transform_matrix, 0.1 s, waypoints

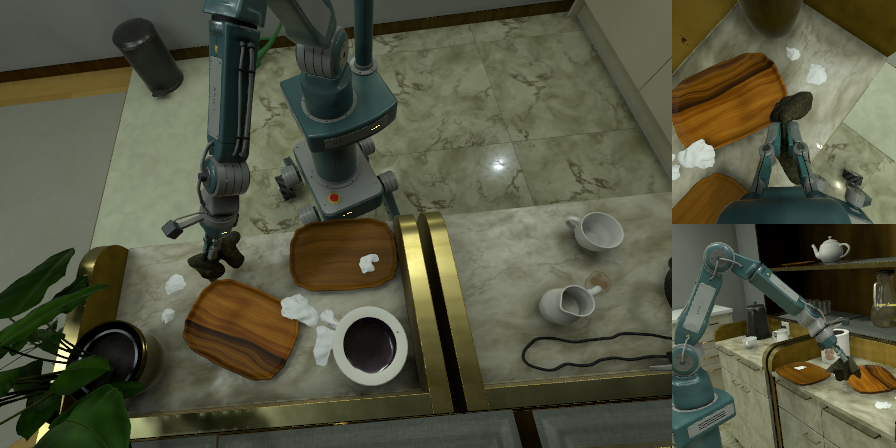R 384 -426 139, 22 -56 -80, -93 -37 0, 6. Base. Camera 734 -227 802, -40 10 -91, 40 91 -8
matrix: 0.295 -0.930 0.220 0.384 -0.740 -0.368 -0.563 -0.426 0.604 0.003 -0.797 0.139; gripper: 0.006
base: 0.000 0.000 0.000

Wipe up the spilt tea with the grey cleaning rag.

matrix: 0.307 -0.924 0.227 0.361 -0.735 -0.382 -0.561 -0.439 0.605 0.005 -0.796 0.126; gripper: 0.007
